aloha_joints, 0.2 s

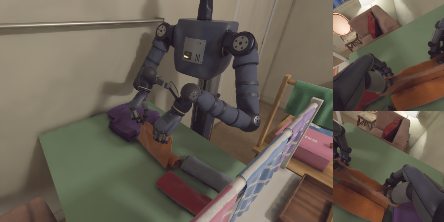R joints 27 15 -45 119 10 -99 66, 464 -23 972, -6 26 -96, 98 -16 -10, 1, tips 17 41 123, 22 56 126, 3 56 125, -12 51 122, -27 52 109. L joints 24 27 -28 117 33 -88 37, 492 115 975, -13 -22 -97, -98 16 10, 1, tips 16 -40 123, 22 -56 125, 4 -56 125, -12 -51 121, -28 -53 109. Torso joints 788. Base. Camera 909 486 1441, -66 -54 -53, -65 76 3
[0.417, 0.464, -0.487, 2.046, 0.574, -1.543, 0.642, 0.01, 0.016, -0.040, 0.123, 0.022, -0.056, 0.125, 0.004, -0.056, 0.125, -0.012, -0.051, 0.121, -0.028, -0.053, 0.109, 0.467, 0.261, -0.787, 2.085, 0.176, -1.735, 1.148, 0.01, 0.017, 0.041, 0.123, 0.022, 0.056, 0.126, 0.003, 0.056, 0.125, -0.012, 0.051, 0.122, -0.027, 0.052, 0.109, 0.788, 0.000, 0.000, 0.000]

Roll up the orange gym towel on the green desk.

[0.400, 0.484, -0.472, 2.100, 0.619, -1.611, 0.663, 0.00, 0.019, -0.064, 0.112, 0.020, -0.041, 0.119, 0.004, -0.048, 0.121, -0.012, -0.050, 0.122, -0.028, -0.052, 0.109, 0.451, 0.240, -0.788, 2.127, 0.194, -1.812, 1.163, 0.00, 0.019, 0.065, 0.111, 0.020, 0.041, 0.120, 0.004, 0.049, 0.122, -0.012, 0.051, 0.122, -0.027, 0.052, 0.109, 0.788, 0.000, 0.000, 0.000]
